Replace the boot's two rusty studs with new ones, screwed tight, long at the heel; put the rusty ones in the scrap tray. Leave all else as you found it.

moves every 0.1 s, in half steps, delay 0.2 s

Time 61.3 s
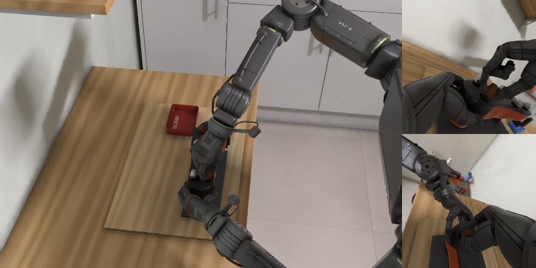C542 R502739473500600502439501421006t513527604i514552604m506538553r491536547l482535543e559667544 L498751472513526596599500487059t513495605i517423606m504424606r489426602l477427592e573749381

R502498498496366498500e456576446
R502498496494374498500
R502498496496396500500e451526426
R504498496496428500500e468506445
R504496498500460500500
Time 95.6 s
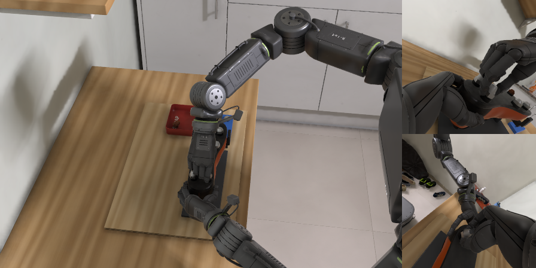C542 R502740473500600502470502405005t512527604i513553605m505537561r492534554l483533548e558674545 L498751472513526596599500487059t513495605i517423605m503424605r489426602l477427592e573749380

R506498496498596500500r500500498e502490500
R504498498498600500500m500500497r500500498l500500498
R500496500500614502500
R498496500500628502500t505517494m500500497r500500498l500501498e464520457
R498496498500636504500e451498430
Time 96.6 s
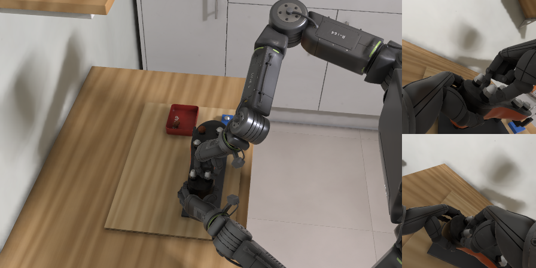C542 R502740473501600498412502547005t511527604i514552605m506537554r492534548l482535543e548662523 L498751472513526596599500487059t513495605i517423605m503424605r489426602l477427592e573749380

R502496500504618500500e491456366
R502496498502592500500t503513496i501488496e498476396
R502496500502556500500t501504499i500497499
Rt500499500i500501500
Rt500499500i500501500
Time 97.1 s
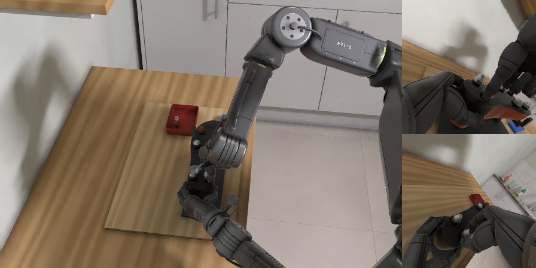C542 R502740473500600499479501598006t512526604i513552605m506538553r491535548l482535543e545652498 L498751472513526596599500487059t514495605i517423605m503424605r489426602l477427592e573749380

Rt501499500i501502500 Lt499470495r501505500
Rt501499500i501502500
Rt501497500i500503500
Ri500502500
hold
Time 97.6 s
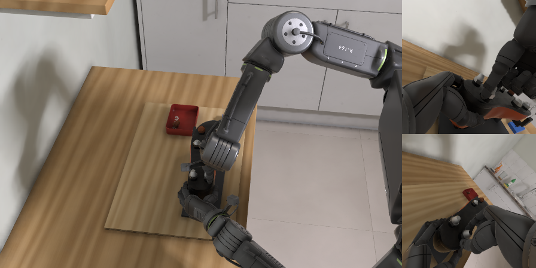C542 R502740473500600500485500599011t511523604i514555605m506538553r491535548l482535543e545652497 L498751472513526596599500487059t513495604i517423605m503424605r490426602l477427592e573749380

Rt500498500i499501500m500499504r500498502l500499501
Rt501499500i499502500m500500505r500499505l501498503
Rm500500505l501498505
Rm500500505r500500503l500499503
Rm500499504r500500502
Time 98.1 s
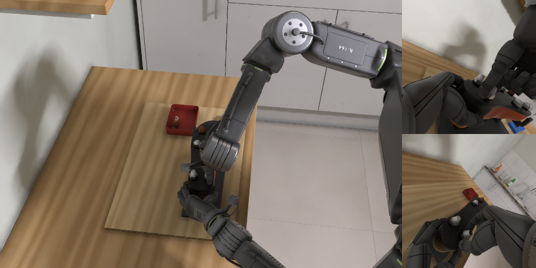C542 R502740473500600500485500599015t512520604i513558605m506537557r492534551l482534546e545652496 L498751472513526596599500487059t512495604i517423605m503424605r490425602l477427592e573749380

Rm500499504r500500502l500500501
Rm500500502
R502498500500494500500r500500502l500500501
R502500500500468500500l500500501
R502500500500436502500l500500501
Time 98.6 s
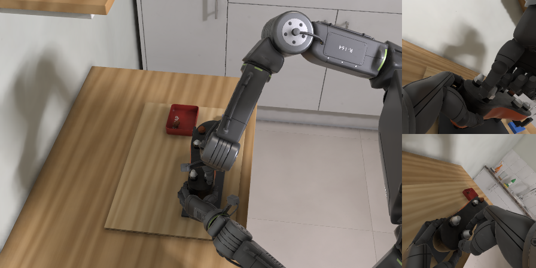C542 R502740473500600500484500599015t513520604i513559605m506537562r492534554l482533548e545652497 L498751472513526596599500487059t512495604i517423605m503424605r490425602l477427592e573749380

R502498502498402502500l500500501e512480559
R504498502498380500500e514496599
R504498502498368500500l501500501e517514627
R504500500498362500500e524540645
R504498500498360500500e536562658
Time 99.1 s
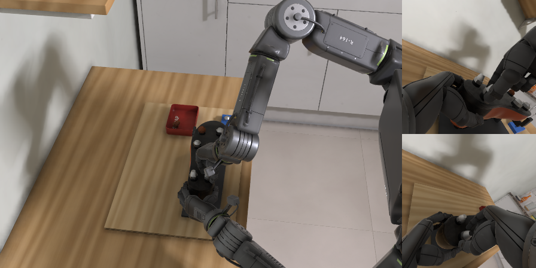C542 R502740473501600500424501566015t513520604i513559605m506537562r492534555l482533549e548650511 L498751472513526596599500487059t512495604i517423605m503424605r490425602l477427592e573749380

R504498500500362502500e544562644
R502498502498362502500e547554618
R502500502498366502500e543540586
R502498502498380500500e530518551
R500498502498396502500
